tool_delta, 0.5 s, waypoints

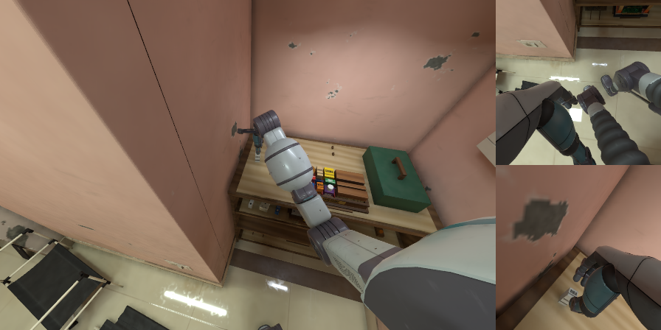R 52 607 658, -1 100 0, 6 0 100, 34, tips 21 31 153, 34 86 155, 9 85 154. L -126 803 -151, 32 63 -71, 25 -78 -58, 119, tips 21 14 152, 30 -130 154, 6 -130 154. Base. Camera 1477, 0 75 66, 100 0 0

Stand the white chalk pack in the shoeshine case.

R502500524500499500489t500506500i500495500m500495500 L500500500m500500500 B500500500
